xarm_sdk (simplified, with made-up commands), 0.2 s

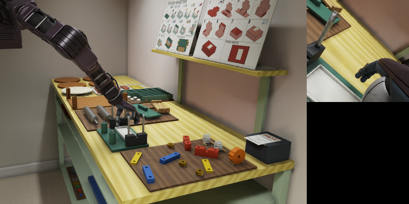R 401 -395 70, 1 0 -100, 94 -33 1, 68, tips 13 -1 104, 20 79 106, 6 80 105, -8 34 55, -18 33 49. Base. Camera -346 -1313 486, 68 69 -26, 72 -69 3
arm.set_servo_cartesian([401.1, -395.4, 70.5, 179.6, 0.0, 70.5])
arm.set_gripper_position(713)
arm.move_thumb(12.6, -0.9, 104.5)
arm.move_index(19.8, 79.0, 105.8)
arm.move_middle(5.5, 79.5, 104.9)
arm.move_ring(-8.4, 34.3, 55.4)
arm.move_little(-18.3, 33.2, 49.1)
base.move(0.0, 0.0, 0.0)

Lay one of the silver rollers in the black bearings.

arm.set_servo_cartesian([401.9, -392.5, 74.0, 179.6, 0.0, 70.5])
arm.set_gripper_position(616)
arm.move_thumb(12.6, 4.1, 104.5)
arm.move_index(19.8, 73.0, 104.8)
arm.move_middle(5.5, 74.6, 104.9)
arm.move_little(-18.0, 33.2, 49.1)
base.move(0.0, -0.1, 0.0)
